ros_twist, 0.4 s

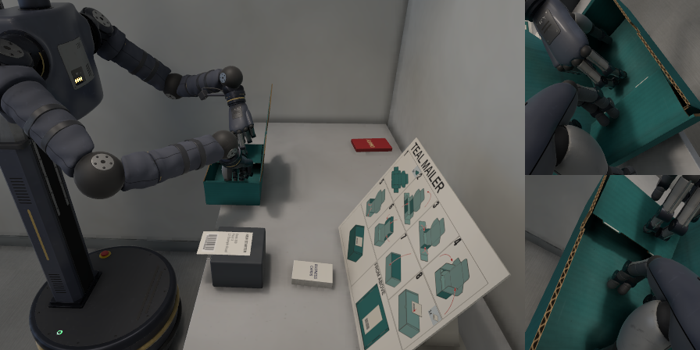R 529 -47 767, 1 0 -100, 17 98 1, 75, tips 16 1 125, 24 90 125, 6 92 125, -10 40 66, -21 39 59. L 543 107 828, 22 17 -96, -8 99 15, 57, tips 15 -10 125, 24 -83 125, 6 -82 125, -10 -40 66, -21 -39 60. Base. Camera 663 -1010 1380, -4 86 -51, 100 4 -1

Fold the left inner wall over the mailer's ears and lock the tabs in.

right_twist: {linear: {x: 0.000, y: 0.000, z: 0.000}, angular: {x: 0.00, y: 0.00, z: 0.00}}
right_gripper: {position: 0.031}
right_thumb: {thumb_x: -0.003, thumb_y: 0.083, thumb_z: -0.005}
right_index: {index_x: -0.003, index_y: -0.034, index_z: 0.000}
right_middle: {middle_x: -0.001, middle_y: -0.048, middle_z: -0.008}
right_ring: {ring_x: 0.000, ring_y: 0.000, ring_z: -0.009}
right_little: {little_x: 0.002, little_y: 0.000, little_z: -0.008}
left_twist: {linear: {x: -0.001, y: 0.006, z: -0.031}, angular: {x: 0.19, y: -0.07, z: 0.02}}
left_gripper: {position: 0.047}
left_thumb: {thumb_x: 0.000, thumb_y: -0.015, thumb_z: 0.000}
left_index: {index_x: 0.000, index_y: -0.002, index_z: 0.000}
left_middle: {middle_x: 0.000, middle_y: 0.005, middle_z: 0.000}
left_ring: {ring_x: 0.000, ring_y: 0.000, ring_z: 0.000}
left_little: {little_x: 0.000, little_y: 0.000, little_z: 0.000}
cmd_vel: {linear: {x: 0.000, y: 0.000}, angular: {z: -0.002}}
